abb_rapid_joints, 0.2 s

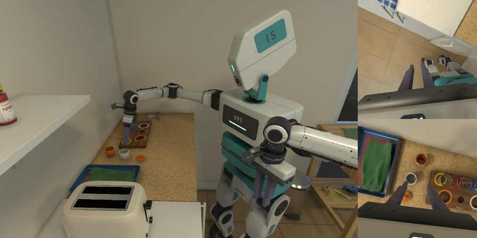R joints 90 66 -81 85 79 -90 46, 534 -462 118, 20 -11 -97, -46 -89 0, 67. L joints 145 68 -118 134 -60 95 -119, 289 269 198, 0 0 -100, -1 -100 0, 24. Torso joints 396. Base. Camera 741 542 729, -43 -78 -45, -87 49 -3
T_ROB_R: MoveAbsJ [90.0,65.6,-81.2,85.4,79.5,-89.9,46.2], vmax, fine, tool0;
T_ROB_R: g_MoveTo 66.7;
T_ROB_L: MoveAbsJ [144.7,68.5,-117.9,133.8,-60.4,94.8,-118.7], vmax, fine, tool0;
T_ROB_L: g_MoveTo 24.0;
Set_torso [396.5];
Set_base [0.0,0.0,0.0];

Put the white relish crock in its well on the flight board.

T_ROB_R: MoveAbsJ [88.2,61.4,-81.3,81.8,79.5,-88.4,46.3], vmax, fine, tool0;
T_ROB_L: MoveAbsJ [144.7,68.4,-117.9,133.8,-60.3,94.8,-118.7], vmax, fine, tool0;
